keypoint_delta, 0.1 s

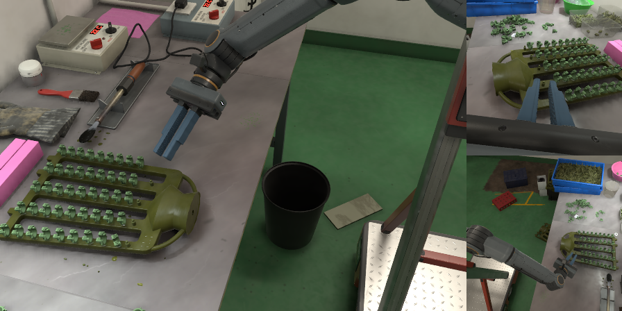R -150 675 715, -48 50 -72, -81 6 59, 17. Camera 770, 0 69 72, 100 0 0

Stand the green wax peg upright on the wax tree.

R499467499512530517512529517
